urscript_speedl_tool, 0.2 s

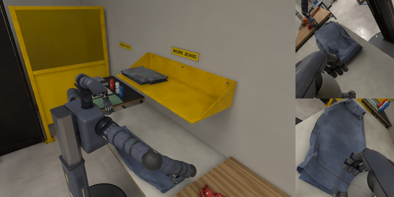R 165 1025 852, -6 99 9, -56 -10 82, 48, tips 15 16 124, 21 78 125, 4 79 125, -13 79 122, -28 80 109. L -392 959 1572, 6 99 -13, -41 14 90, 44, tips 15 -18 124, 21 -76 125, 4 -76 125, -13 -77 121, -28 -79 109. Base. Camera 1832, 0 45 89, 100 -1 0

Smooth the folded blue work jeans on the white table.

speedl(in_tool([-0.009, 0.007, 0.041, 0.00, 0.00, 0.00]), a=5) # right
rq_move(147) # right
set_thumb([0.000, 0.006, 0.000]) # right
set_index([0.000, -0.016, 0.000]) # right
set_middle([0.000, -0.012, 0.000]) # right
set_ring([0.000, 0.000, 0.000]) # right
set_little([0.000, 0.000, 0.000]) # right
speedl(in_tool([0.000, 0.000, 0.000, 0.00, 0.00, 0.00]), a=5) # left
rq_move(138) # left
set_thumb([0.000, 0.000, 0.000]) # left
set_index([0.000, 0.000, 0.000]) # left
set_middle([0.000, 0.000, 0.000]) # left
set_ring([0.000, 0.000, 0.000]) # left
set_little([0.000, 0.000, 0.000]) # left
set_base([0.000, 0.000, 0.00])
